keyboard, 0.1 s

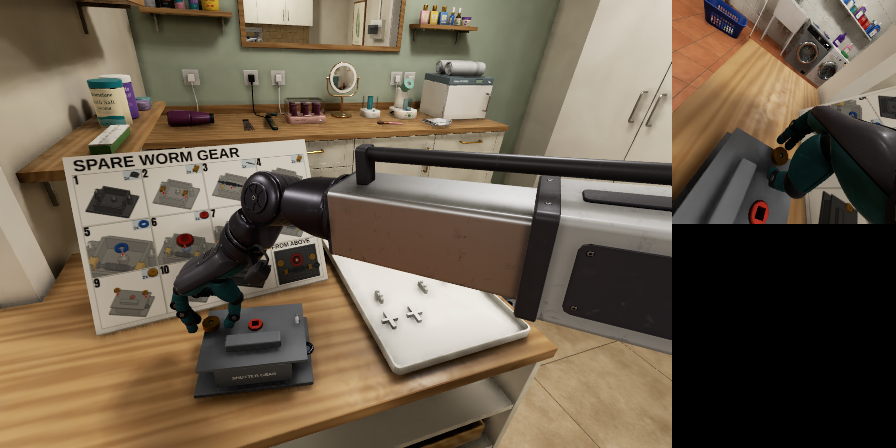R -177 388 367, 1 100 2, -100 1 -5, 37, tips 15 22 122, 23 74 123, 6 73 123, -8 31 78, -18 33 70. Base. Camera 1297, 2 50 87, 100 -4 0

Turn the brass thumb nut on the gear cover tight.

> s1 q12
